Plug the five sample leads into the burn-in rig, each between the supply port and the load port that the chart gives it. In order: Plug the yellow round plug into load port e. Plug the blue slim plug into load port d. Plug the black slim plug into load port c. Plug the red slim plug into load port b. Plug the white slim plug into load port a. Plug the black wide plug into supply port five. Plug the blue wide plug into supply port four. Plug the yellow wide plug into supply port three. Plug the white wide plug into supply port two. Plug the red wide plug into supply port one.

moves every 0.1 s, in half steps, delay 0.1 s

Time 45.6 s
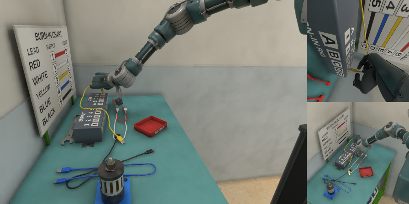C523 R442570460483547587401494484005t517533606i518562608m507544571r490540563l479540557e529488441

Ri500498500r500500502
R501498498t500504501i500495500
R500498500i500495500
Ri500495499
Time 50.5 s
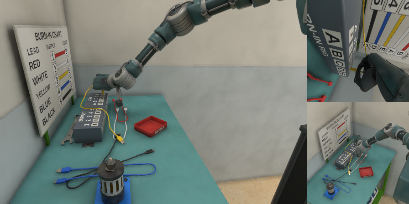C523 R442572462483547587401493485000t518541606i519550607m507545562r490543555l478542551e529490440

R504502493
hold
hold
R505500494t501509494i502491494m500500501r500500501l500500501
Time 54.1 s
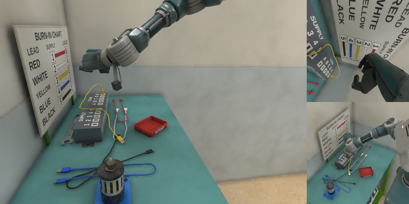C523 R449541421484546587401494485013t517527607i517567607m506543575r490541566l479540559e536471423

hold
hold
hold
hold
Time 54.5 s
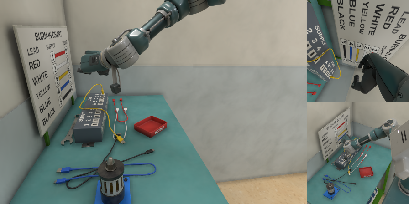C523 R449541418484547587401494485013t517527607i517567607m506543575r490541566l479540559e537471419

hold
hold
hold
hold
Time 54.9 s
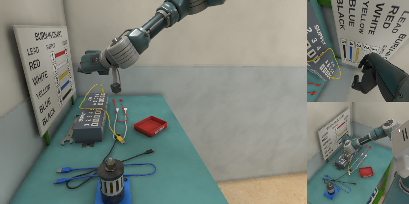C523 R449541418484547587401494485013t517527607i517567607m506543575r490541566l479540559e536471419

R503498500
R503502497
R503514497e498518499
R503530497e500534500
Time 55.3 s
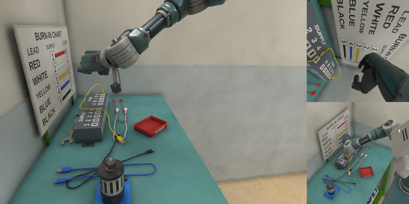C523 R449541418484547587401494485013t517527607i517567607m506543575r490541566l479540559e536471419

R503542500e500548500
R503550500e500552497
R503548500e498546496
R503538497e497538497
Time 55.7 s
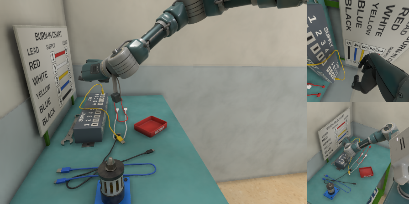C523 R449550418484547587401494485013t517527607i517567607m506543575r490541566l479540559e536480419

R503540497e498542499
R503542497e498546499
R501542498e500548500
R503542497e500548500
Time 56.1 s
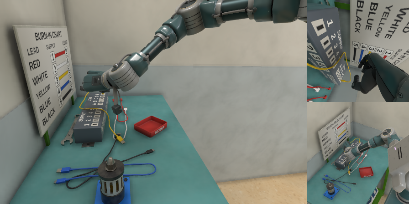C523 R449560418484547587401494485013t517527607i517567607m506543575r490541566l479540559e536489418

R504538498e502544501
R503526500e500534503
Re502518501
hold
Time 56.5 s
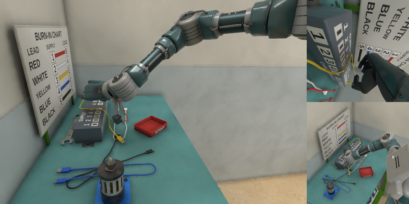C523 R449568418484547587401494485013t517527607i517567607m506543575r490541566l479540559e536497419

hold
hold
hold
R502492494493506499500
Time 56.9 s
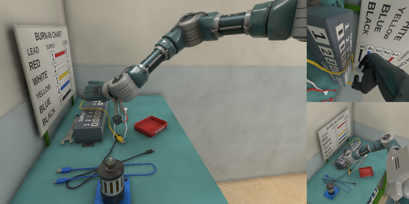C523 R449568418484547587401494485013t517527607i517567607m506543575r490541566l479540559e537498419

R502486488486514498500
R502482478480522499500
R503486469477526499500
R504490461474528499500
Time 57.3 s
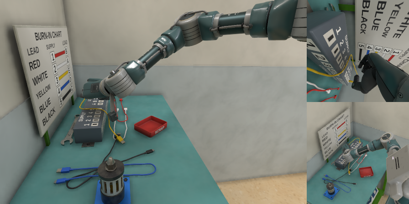C523 R449566416492554584400494495013t517527607i517567607m506543575r490541566l479540559e536497418

R503492456474528499500
R504494454476528501500
R505494450475528502500
R504496449475530505500e476502469
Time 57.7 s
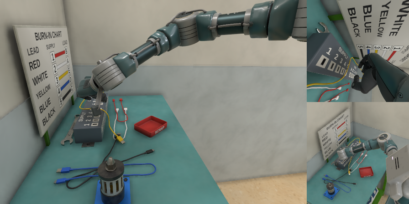C523 R450565407508569572401495516013t517527607i517567607m506543575r490541566l479540559e531498413

R505496447475530505500e477498468
R504496446476528506500e483504473
R504496446477528509500e486508476
R506500445477528509500e485512474
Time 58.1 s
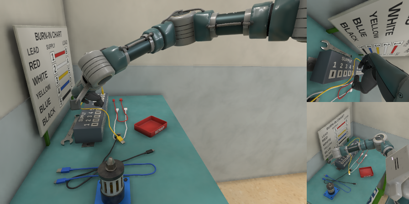C523 R451565395519581556407496537013t517527607i517567607m506543575r490541566l479540559e527498407

R505498444477528512500
R505498444478530513500
R506500443478530513500
R505498444478528513500
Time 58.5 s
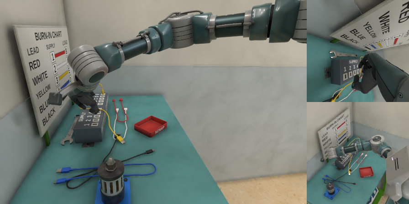C523 R451565383521590537418496556013t517527607i517567607m506543575r490541566l479540559e525500402

R506500443480528515500
R505498444482528516500
R506498443483528517500e489508475
R505498444485530518500e489508473
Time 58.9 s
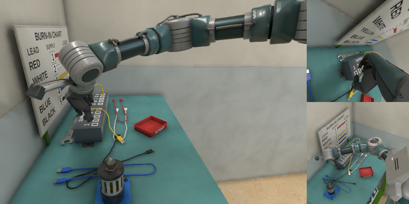C523 R452566371516597519431497573013t517527607i517567607m506543575r490541566l479540559e523503398

R505498444485530518500e491510474
R506500445486528520500
R506500445488528521500
R506502445488528521500
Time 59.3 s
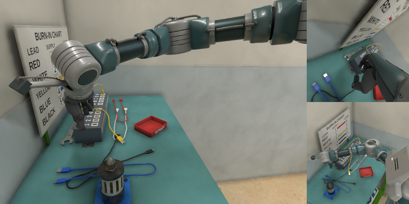C523 R452566357503600505451497587013t517527607i517567607m506543575r490541566l479540559e521505392

R506506445488530521500
R505510447489530522500
R505514450491528524500
R506520453494528523500
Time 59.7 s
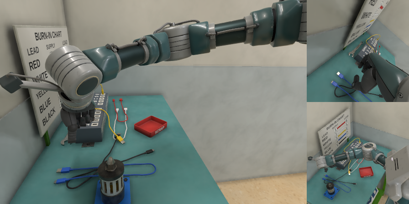C523 R452567347489599498468499595013t517527607i517567607m506543575r490541566l479540559e520509387

R506526455495530525500
R505534457495530525500e497526453
R505542463496528523500
R505550473499526523500
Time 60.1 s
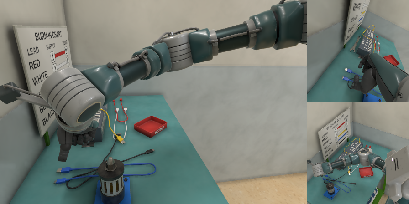C523 R452573337469595498491500600013t517527607i517567607m506543575r490541566l479540559e519516376

R504556483500522518500
R503554490500514513500
R503544497
R503526500
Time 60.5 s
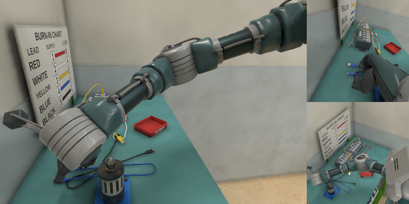C523 R452583334458591502504500600013t517527607i517567607m506543575r490541566l479540559e520522370

hold
hold
hold
R501500498t500501500i500499500m500500499
R497504500t500504499i500496499m500500498r500500498l500500499
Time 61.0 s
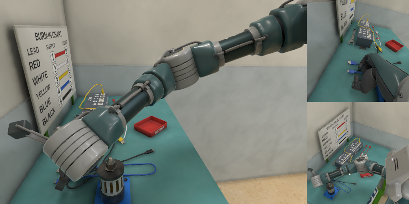C523 R452587334458591502504500600013t517527607i517567607m506543575r490541566l479540559e521523369

R494506501t500501500i500499500m500500499r500499500l500499500
R493506499m500500501
R493506499r500500501l500500501
R494506501500498500500
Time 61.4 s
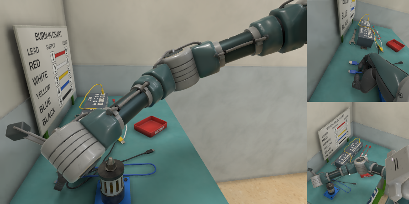C523 R450588334458591502504500600010t517529606i518565607m506543574r490540566l479539559e521524368

R494506501
R494506501
R496506499
R496508499
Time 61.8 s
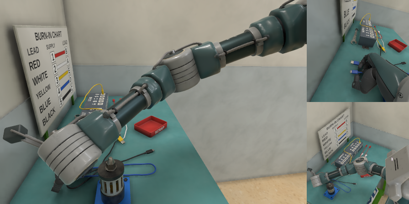C523 R448590335458591502504500600011t517528607i517566607m506543574r490540566l479539560e521524366

R496508499
R498510499
R501510498
R501510498
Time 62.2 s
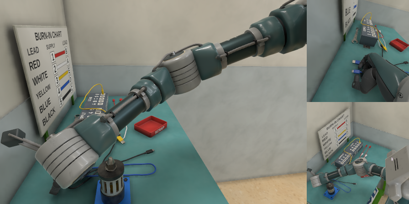C523 R447592335458591502504500600011t517528607i517566607m506543574r490540566l479539560e521525365

R501510498
R501498498
Ri500500501
hold
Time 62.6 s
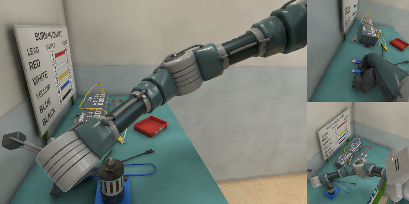C523 R447593334458591502504499600011t517528607i517566607m506543574r490540566l479539560e522525364

hold
hold
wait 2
R503502500
R503504500
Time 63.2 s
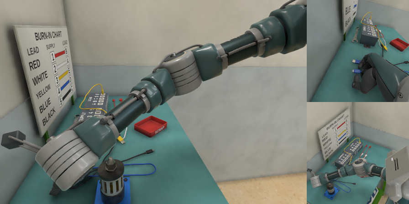C523 R447592335458591502504500600011t517528607i518566608m506543574r490540566l479539560e522525364

R501506498
hold
R503506497
hold
R503506500i499500500
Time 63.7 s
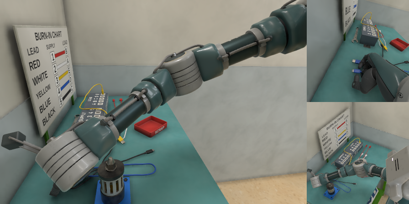C523 R447593335458591502504499600011t517528607i518566608m506543574r490540566l479539560e522526364

hold
Rt500503500i500498500
R501506498t500505500i500496501
R501506498
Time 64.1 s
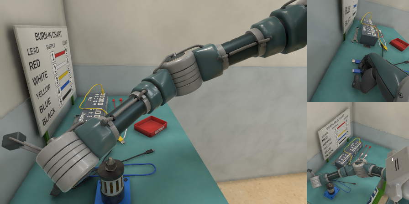C523 R447593335458591502504499600008t517531607i518565607m506543574r490540566l479539560e522526364

R501506498498498499500i500496500
Ri500495500
Rt500501500i500495500
Rt500502500i500495500
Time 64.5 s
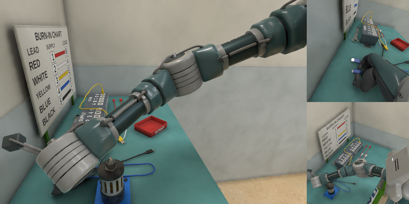C523 R447594335458591502503499600003t517534606i518560608m506543574r490540566l479539560e522526363

Rt500498500i500499500
Rt501503498i501496498m500500498r500500499l500500499
Rt501508496i501492496m500500497r500500497l501500497
Rt501510495i502490495m500500497
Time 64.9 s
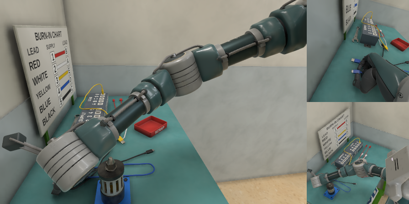C523 R447594335458591501503500600001t518534606i518558607m506543573r490540565l479539558e522526364

Rt501508496i502491496m500500497r500500497l501501497
Rt501509496i502491495m500500497r500500497l501500498
Rt500507497i501492496m500500497r500500497l500500498
R501500498t500506497i501493496m500500497r500500497l500500498
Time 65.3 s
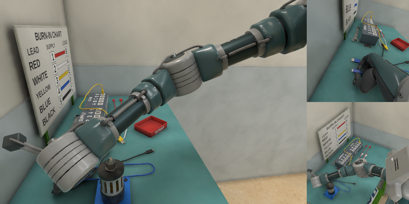C523 R447594335458591501503500600001t518535606i519558608m506543569r490540562l479540555e522526364

Rt500505498i501494497m500500497r500500497l500500498
Rt500506497i501493497m500500497l500501498
Rt500507497i501492496m500500497r500501497l500501498
Rt501509496i502491495
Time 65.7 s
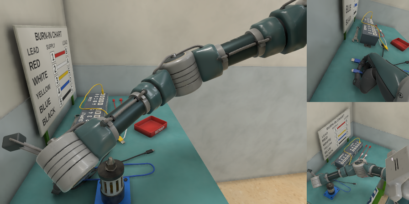C523 R447594335458591501503500600001t518535606i518558608m506543565r490540558l479541553e522526364

R504502498m500501498l500501499
Rr499501499l500501499
R501500498t500511495i501489494m500501499
R501496498t501515492i502485491r500502499
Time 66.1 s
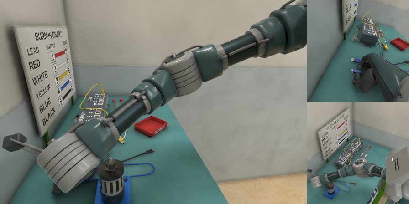C523 R447594335458591501503500600001t519535606i520558608m506544563r490541557l478542551e522526364

R501490498t501515491
R503484500t502516491i504484490
R503474500t501512494i503487493m500501499
R501454498t501507497i502491496r499501499l500500499
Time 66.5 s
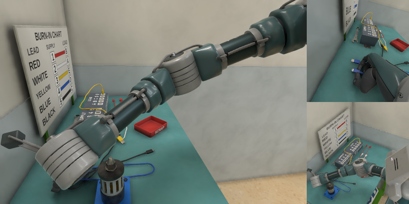C523 R447591334458591501503500600001t518535606i518558608m506545563r490543556l478542551e521525365

R502432501500496500500i502492496
R509416511500484500500e489460556
R518408523501472498500t500508496i501491495
R529414540503464497500t500510495i501490494l500500501
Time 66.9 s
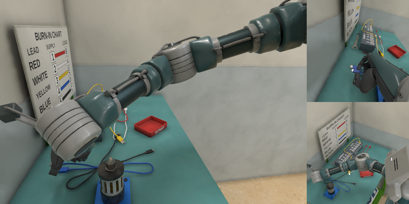C523 R448577336458591498496500600001t518535606i519558608m506546562r490544555l478542550e520520372

R539426551504462495500t500512494i502488493
R545440561505462494500t501513493i503487492
R549450567506462492500t501515492i503485490l501500500e538458610
R550460571506462492500t502516491i504484489
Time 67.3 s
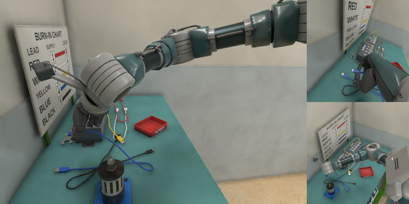C523 R456563347464593490469498595001t518535606i518558608m506546562r489544555l477542551e523512394

R551466574506462490500
R550476578509462489500t502514492i503485490
R549482582511464491500t501510495i502489494
R546490583512466489500t501507497i502492496
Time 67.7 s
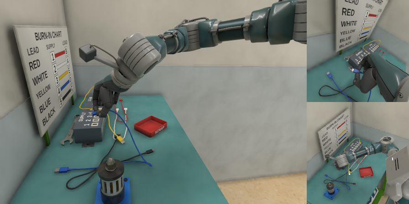C523 R467557363474596487444496583001t518535606i518557608m506546562r489544555l478542551e535504416

R543494583513466487500i502492495
R536498582516466487500e573468559
R530498582517468489500t500507497
R522496583519470487500
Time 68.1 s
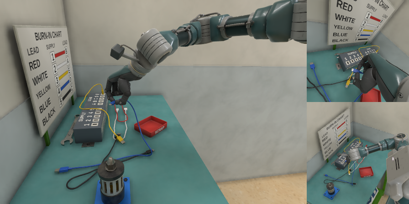C523 R476557384487599493423494564001t518535606i519557608m506546562r489544555l478542551e555497434

R517498582522470487500
R509498580523470488500
R500498578525472489500t501509495i501490494
R491498576528474492500t501511494i502489493
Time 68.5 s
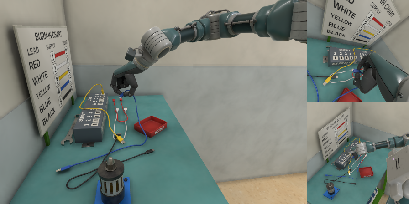C523 R478557399495600505412494547001t518535606i519557608m506546562r489544555l478542551e563494439

R485498574529474493500t501512493i502487492
R479498571529476493500t501514493i502486491
R474496569529478493500t502516491i499485490
R467498564534478494500
